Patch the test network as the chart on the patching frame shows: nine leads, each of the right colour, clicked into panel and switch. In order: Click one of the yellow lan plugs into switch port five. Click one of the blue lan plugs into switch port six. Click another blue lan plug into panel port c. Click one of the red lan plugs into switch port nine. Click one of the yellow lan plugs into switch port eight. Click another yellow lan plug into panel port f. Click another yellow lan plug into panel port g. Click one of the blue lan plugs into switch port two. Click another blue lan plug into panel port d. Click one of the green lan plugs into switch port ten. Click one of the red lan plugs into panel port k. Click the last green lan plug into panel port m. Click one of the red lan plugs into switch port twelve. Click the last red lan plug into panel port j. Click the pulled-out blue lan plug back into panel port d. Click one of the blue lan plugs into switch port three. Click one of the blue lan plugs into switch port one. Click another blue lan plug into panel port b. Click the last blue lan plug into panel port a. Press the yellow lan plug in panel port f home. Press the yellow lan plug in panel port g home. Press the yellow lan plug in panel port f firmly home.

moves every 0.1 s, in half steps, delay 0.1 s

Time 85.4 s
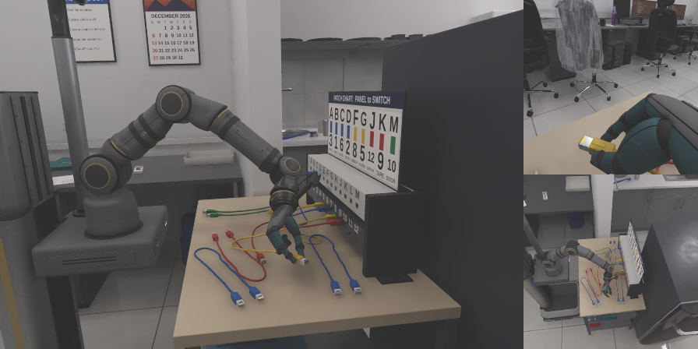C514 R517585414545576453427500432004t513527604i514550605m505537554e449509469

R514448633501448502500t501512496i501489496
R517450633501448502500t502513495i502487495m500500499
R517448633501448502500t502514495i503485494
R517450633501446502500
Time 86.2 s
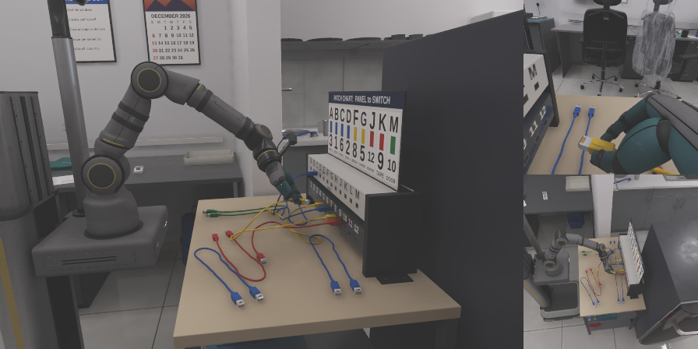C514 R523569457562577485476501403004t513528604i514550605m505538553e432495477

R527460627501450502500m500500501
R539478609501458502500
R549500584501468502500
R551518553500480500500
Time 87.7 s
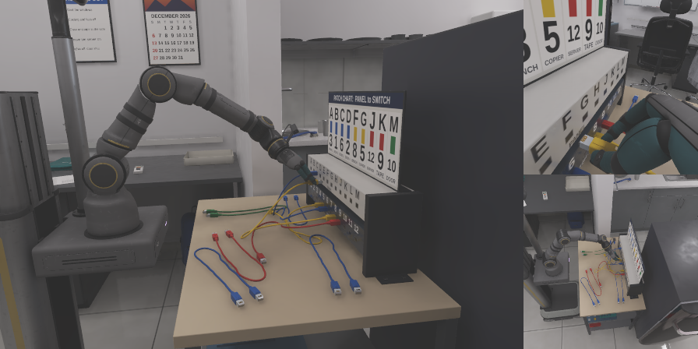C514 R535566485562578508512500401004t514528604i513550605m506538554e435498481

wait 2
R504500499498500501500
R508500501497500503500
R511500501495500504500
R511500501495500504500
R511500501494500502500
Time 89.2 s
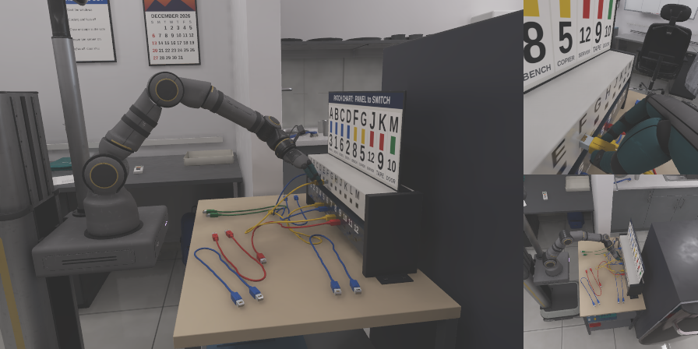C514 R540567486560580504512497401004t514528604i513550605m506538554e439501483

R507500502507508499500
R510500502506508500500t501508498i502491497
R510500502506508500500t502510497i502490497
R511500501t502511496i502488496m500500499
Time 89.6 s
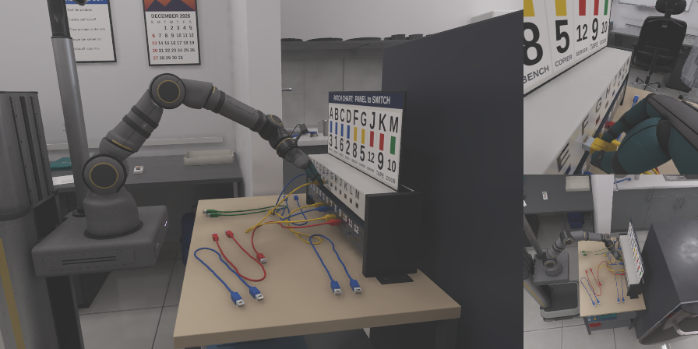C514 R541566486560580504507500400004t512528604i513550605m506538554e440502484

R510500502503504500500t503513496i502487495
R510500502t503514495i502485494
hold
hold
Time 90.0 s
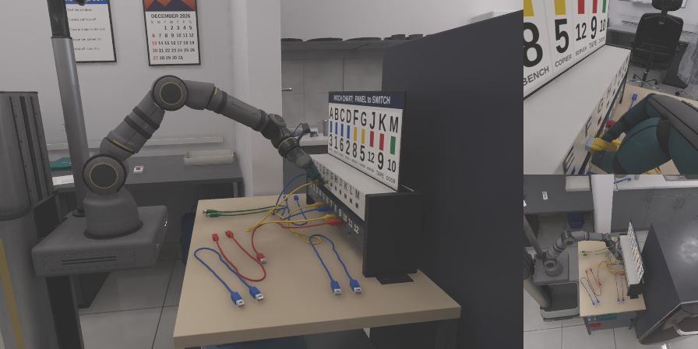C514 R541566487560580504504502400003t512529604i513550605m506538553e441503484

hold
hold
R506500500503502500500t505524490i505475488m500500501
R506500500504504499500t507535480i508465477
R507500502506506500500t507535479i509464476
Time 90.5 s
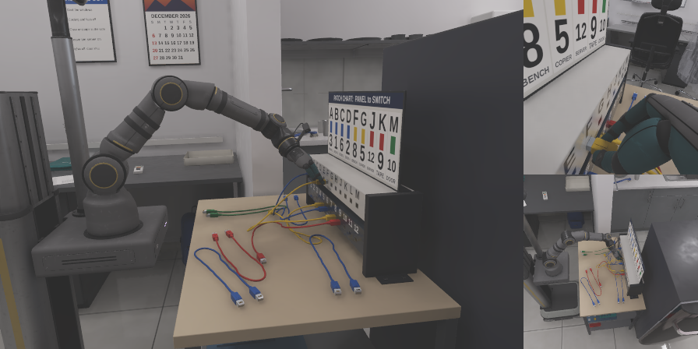C514 R542566487560580504504502400002t512529604i513550605m506538553e442504484

R510500502506506500500t507535479
R511500504508506501500m500500499
R514500504508506501500
R515500505508506501500
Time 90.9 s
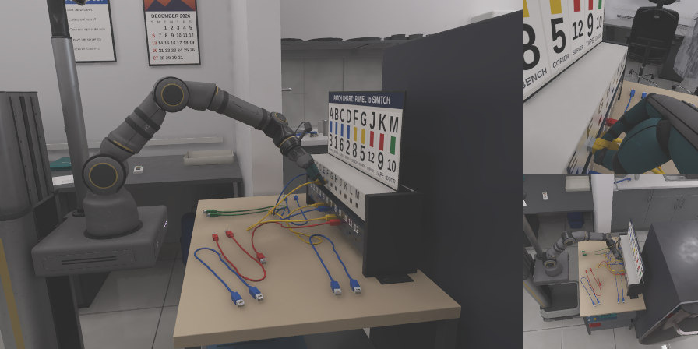C514 R542566487560580504500505400001t511531603i513550605m506538553e442504484

R517500504507508499500
R518502506507508499500
R519502507507508499500
R521502509507508499500
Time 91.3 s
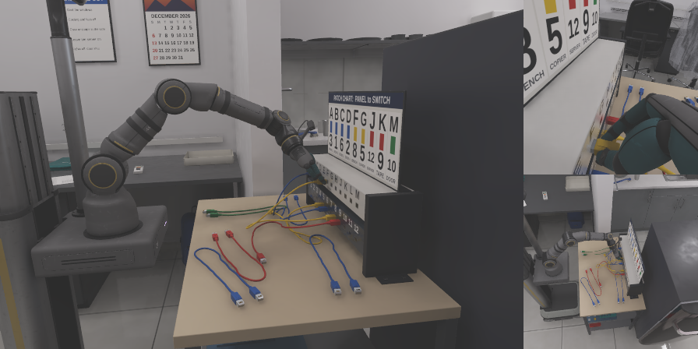C514 R543566487560580504495510401000t509531603i513551605m506538553e444506484

R519502507507506499500t512533480
R515502508506504500500
hold
R514502507503500500500
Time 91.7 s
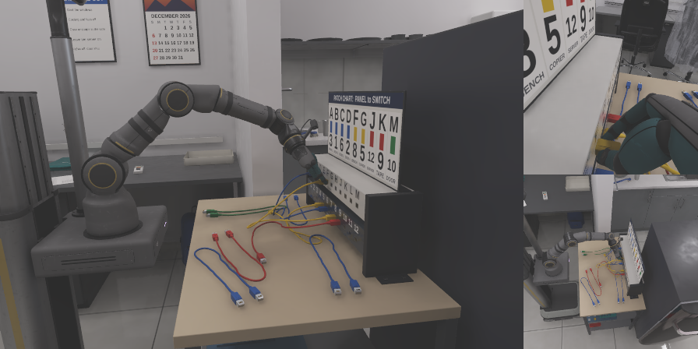C514 R544566487560580504491512401000t508532603i513551605m506538553e446508484

Rt509533481
hold
hold
hold
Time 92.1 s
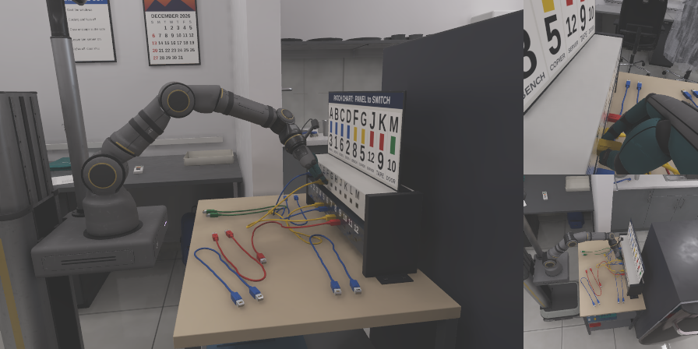C514 R544566487560580504490513401000t506533602i513552605m506538553e446508484

hold
R505504506t506517493i504478491
R501504504t501500500i500499500
Rt500499500i500501500
R503502503t500498500i500500499
R492492499t500498500i500500499
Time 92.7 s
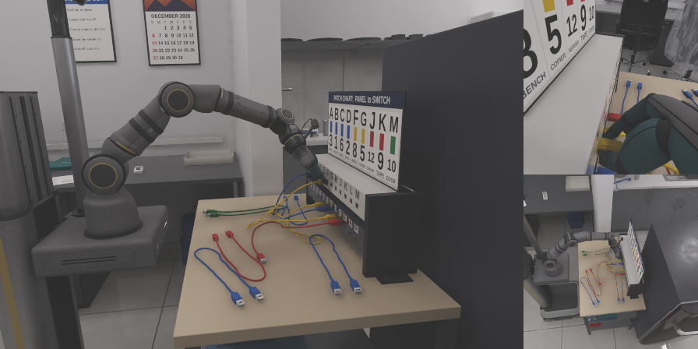C514 R544566488560580505491513401002t506532602i513555606m506538553e446507484

R478480495t500497500i500500499
R461468491t502492501i500503499m500499504
R450462488t504492502i500503500m500500505
R453466488t505493502m500500505
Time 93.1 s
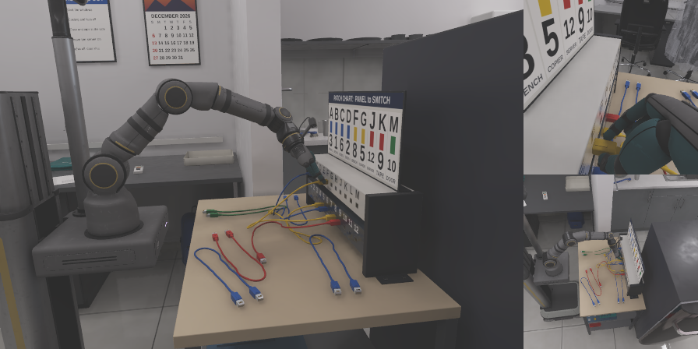C514 R542564487560580505492513401006t506529602i513557605m506537553e443505484

R464472489t504496501i500499500m500500505
R478484493m500500504
Rt502499500i500498500m500499503
Rm500500502
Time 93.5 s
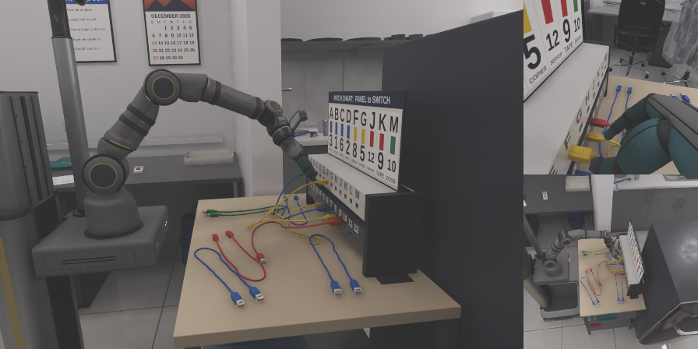C514 R536559486560580505492513401013t511522604i513558605m506537560e437499482

hold
hold
R502496499
R503488497497492497500
R503472497495478491500
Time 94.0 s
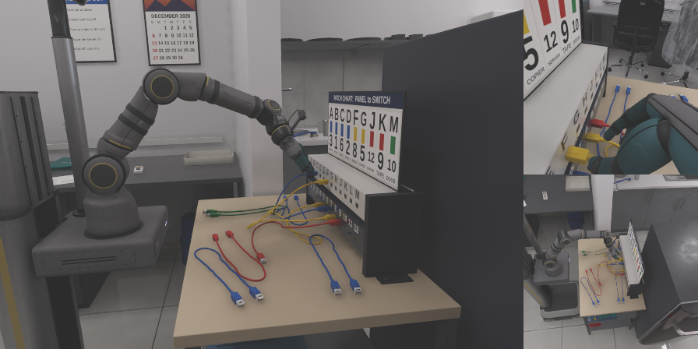C514 R535559486560580505491513401013t513522604i513558605m506537562e437499482

R502450496490460485500
R494432500486440481500
R480422507479424476500
R459420520472412477500
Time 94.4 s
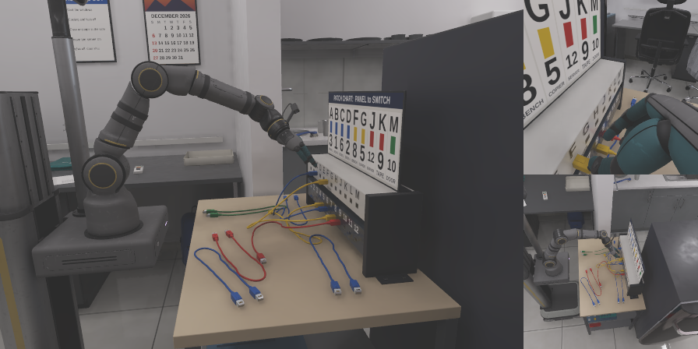C514 R535551486564575515514507401013t513522604i513558605m506537562e431495479

R435432529468406478500
R415450539464406483500
R403472541464410486500
R402490539467422492500
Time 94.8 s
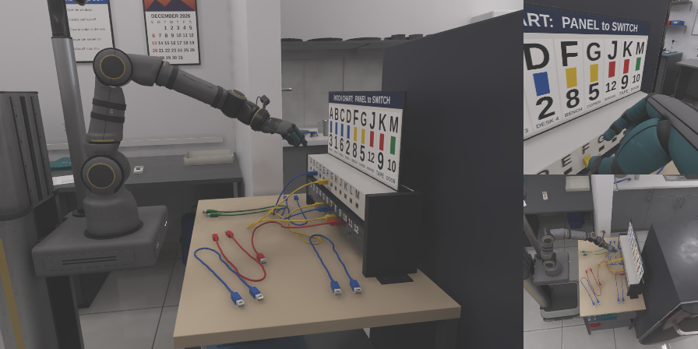C514 R525541491560572533560487421013t513522604i513558605m506537562e411488474

R415504533474438494500e410498493
R440508522482458497500
R467508510
R485506505496490501500
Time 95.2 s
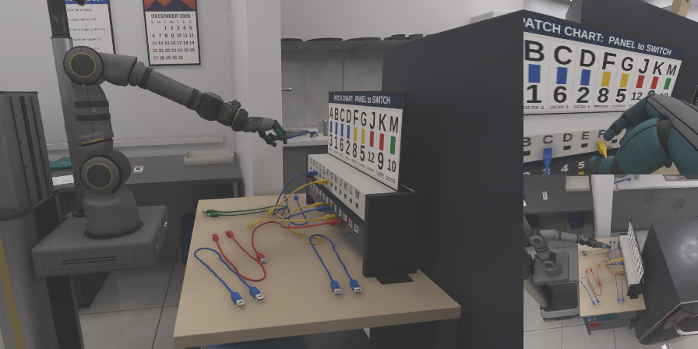C514 R512540497551576541581474447013t513522604i513558605m506537562e396487472

hold
hold
hold
hold
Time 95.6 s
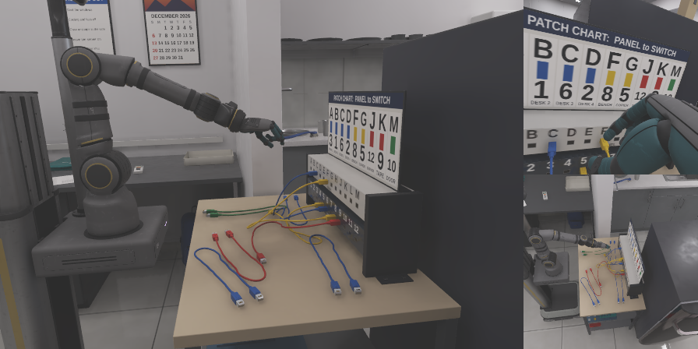C514 R511541497549576542582474450013t513522604i513558605m506537562e394487472

hold
hold
R503500497
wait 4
R505504503498496501500
R513514510497490503500
R527530522495478507500
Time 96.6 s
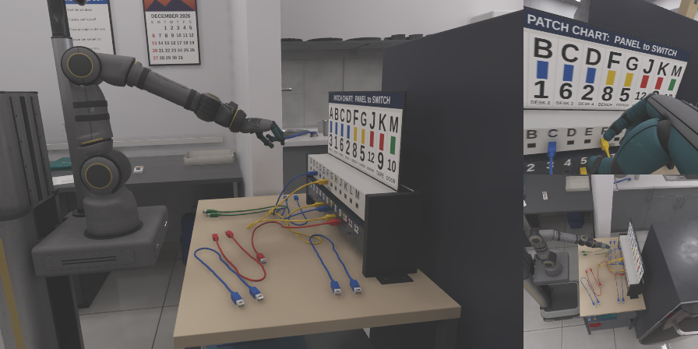C514 R511541497549577542583474450013t513522604i513558605m506537562e394487472

R537550534494464511500
R545572543492450515500
R545594549492438518500
R540614550491430521500
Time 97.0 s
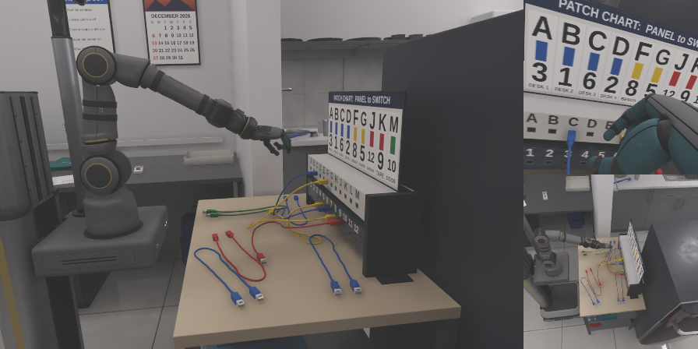C514 R517552504532582548594479473013t513522604i513558605m506537562e408487473

R528630545495424522500
R513640536500420524500e641552479
R494642526505422525500
R479636515510426523500
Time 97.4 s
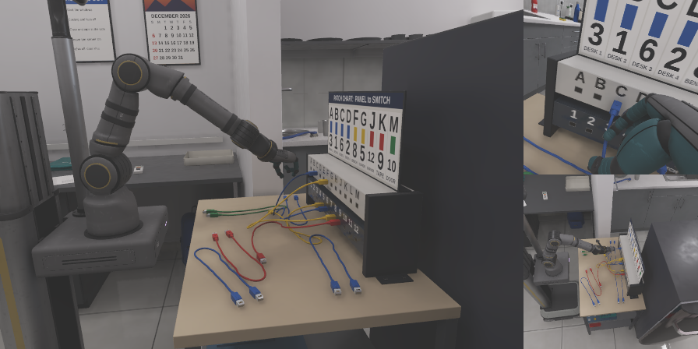C514 R520570510505585553599489508013t513522604i513558605m506537562e424491472

R468622506513434521500
R465602499516446518500
R468578496513458515500
R475552495509472511500m499500501
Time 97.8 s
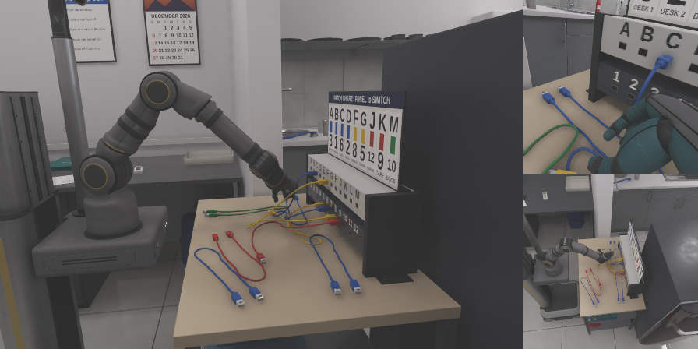C514 R514588512476580555591498542013t513522604i513558605m506537562e441502467

R486528496505484506500
hold
hold
hold
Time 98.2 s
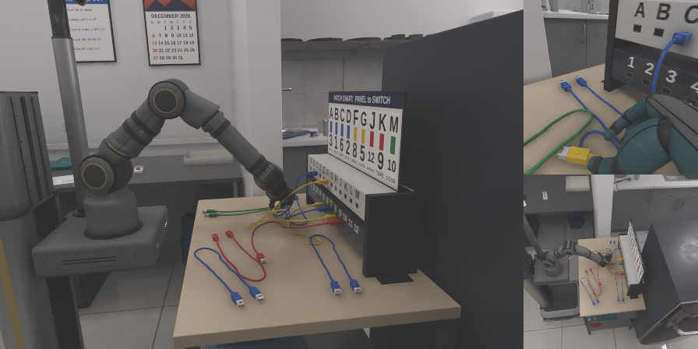C514 R512593511468578555587500550013t513522604i513558605m505537563e447507465

hold
Rm500499500
hold
R498500501
hold
Rm500501500
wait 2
R495500504500494500500
R491504511500488500500
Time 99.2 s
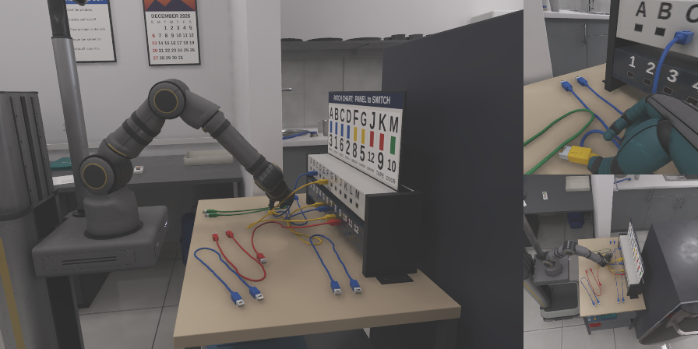C514 R511593511468578555586500550013t513522604i513558605m505537563e447507465

R484508522500478500500
R482512528500472500500
R484518527500472500500
R487522522500480500500
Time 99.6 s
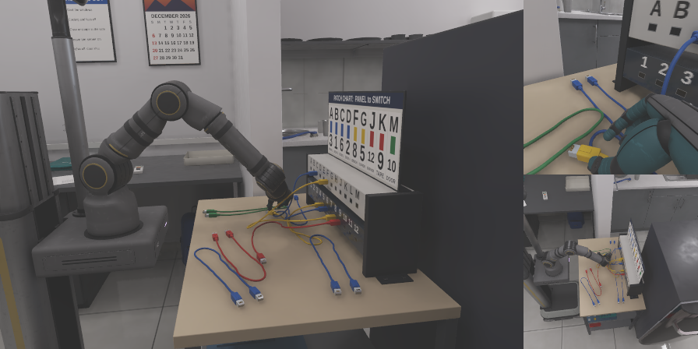C514 R509594514463578551581500558013t513522604i513558605m505537563e448508466

R492522512500488500500
R497520505
hold
R500508500
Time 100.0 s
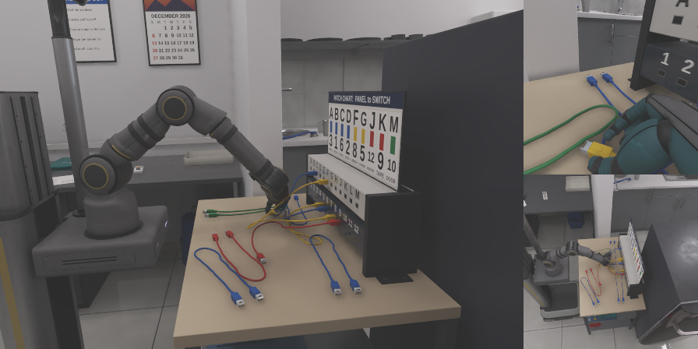C514 R508598517459578548576500565013t513522604i513558605m505537563e451511467

hold
hold
hold
R500498497500506500500t500502500i500497500
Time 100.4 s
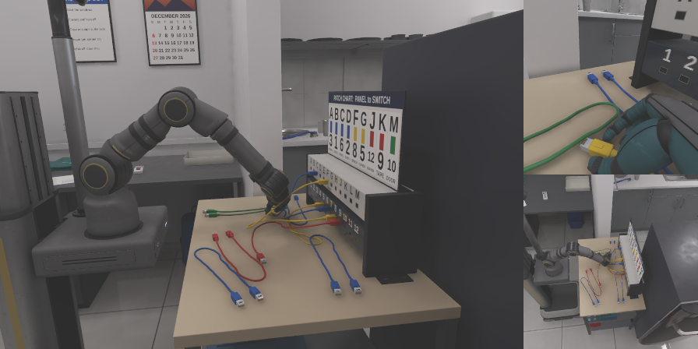C514 R507599517459578548576500565013t513522604i513558605m505537563e451512467

R499498496500510500500t500504500i500495500
R497498497500516500500i500494500
R497498497500516500500t500503501i501494500
R499498498500512500500t500503501i501494500
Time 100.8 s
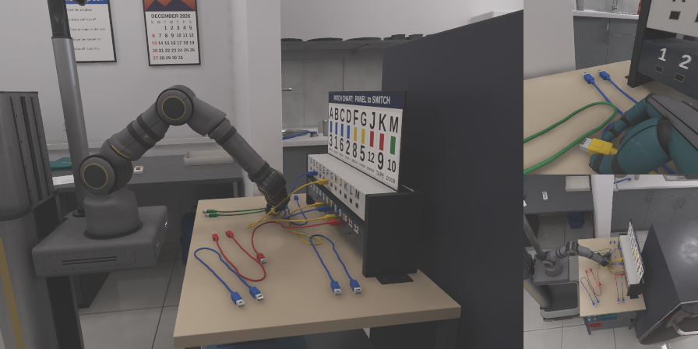C514 R507599517462578550580500560007t513525604i513552606m505537563e450510466

R499498498t500504500i501494500
Rt500503499i500497499
Rt501507498i501494498m500500499
Rt501510497i502490496m500500497
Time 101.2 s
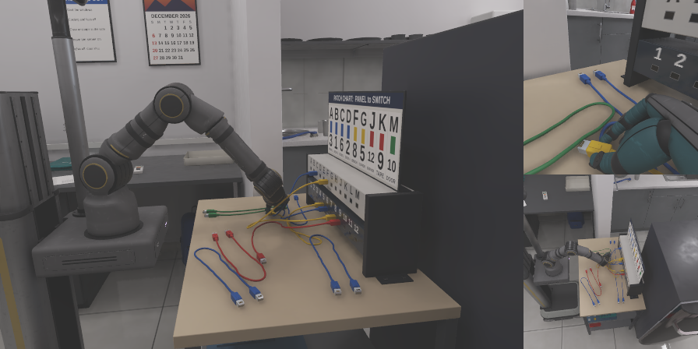C514 R507599516463578551582500558005t513526605i513550606m505537562e449509466

Rt501511497i502489496
Rt501512497i502488496m500500497
Rt501512496i501489496m500500497
Rt501513496i501488496
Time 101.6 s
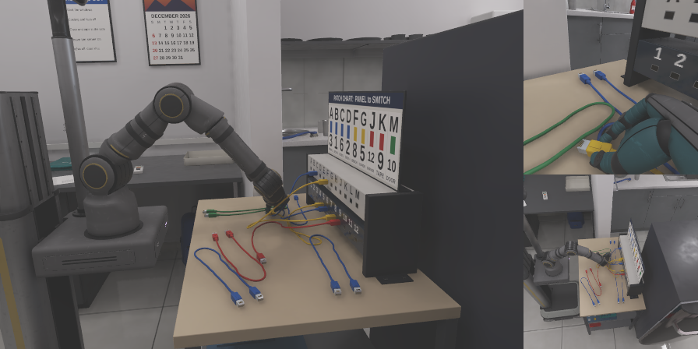C514 R507599516463578551582500558004t513527605i514549606m505537559e449509466

R500484500500496500500t501515495i501485494m500500497
R501466502500492500500i502484494
R501432502500486500500t502515495m500500498
R498400501501484502500m500500498
